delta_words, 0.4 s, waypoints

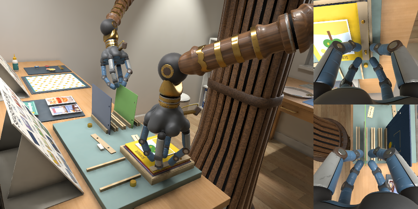R -140 361 1063, 27 81 -52, -94 33 4, 24, tips 0 -22 179, 22 0 179, 0 22 179, -22 0 179. L 59 436 628, 0 100 1, 97 0 -25, 38, tips 0 28 179, 29 0 179, -1 -29 179, -28 0 179. Base. Camera 531, 4 38 92, 100 -10 0

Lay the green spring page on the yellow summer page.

R right 1 down 2 tipaway 0 close 16t500510500i491500500m500492500r509500500 L up 52 tipaway 0 open 21t500513500i513500500m500487500r487500500 B500500500
